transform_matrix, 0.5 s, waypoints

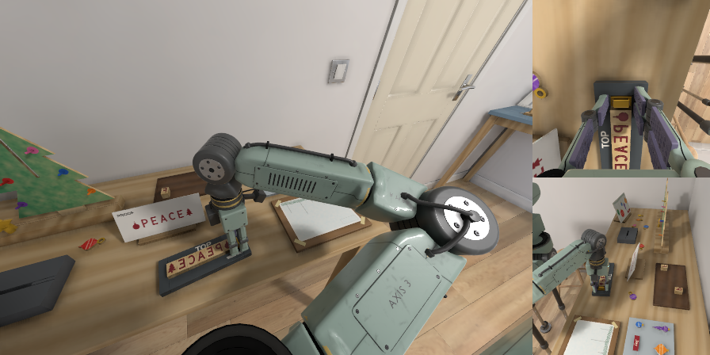R 505 -52 36, -1 0 -100, -100 -9 1, 38. Base. Camera 236 -31 448, 73 -28 -63, -36 -93 0
matrix: 0.089 -0.996 -0.009 0.505 -0.996 -0.089 -0.001 -0.052 0.000 0.009 -1.000 0.036; gripper: 0.038
base: 0.000 0.000 0.000

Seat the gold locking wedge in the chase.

matrix: 0.090 -0.996 -0.004 0.505 -0.996 -0.089 -0.004 -0.051 0.003 0.005 -1.000 0.046; gripper: 0.080
base: -0.001 0.000 0.000
